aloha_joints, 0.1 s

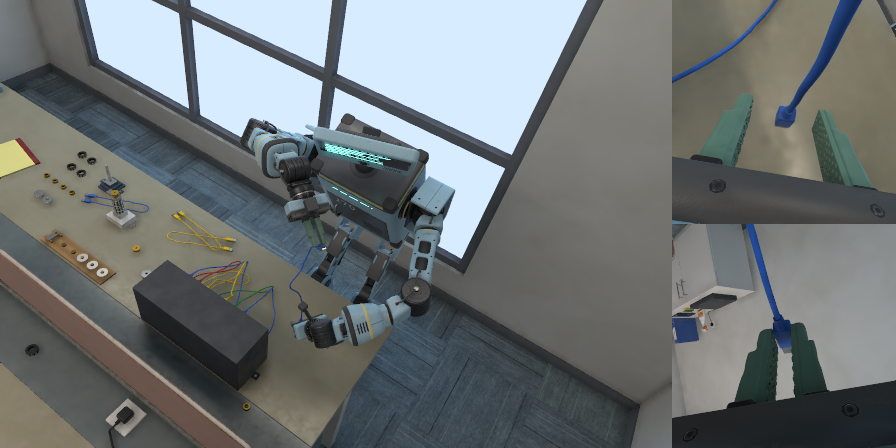R joints 156 12 -91 72 118 -47 6, 574 112 557, 44 74 -51, -87 50 -1, 13. L joints 110 27 -97 67 133 -73 89, 544 75 87, -36 -60 -72, -87 50 1, 50. Torso joints 381. Base. Camera 1353 537 1568, -62 -30 -72, -55 83 12
[1.920, 0.466, -1.700, 1.176, 2.315, -1.273, 1.556, 0.45, 2.718, 0.215, -1.595, 1.259, 2.055, -0.820, 0.098, 0.12, 0.381, 0.000, 0.000, 0.000]

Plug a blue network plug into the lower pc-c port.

[1.920, 0.467, -1.700, 1.175, 2.315, -1.274, 1.555, 0.09, 2.718, 0.215, -1.595, 1.259, 2.055, -0.821, 0.098, 0.00, 0.381, 0.000, 0.000, 0.000]
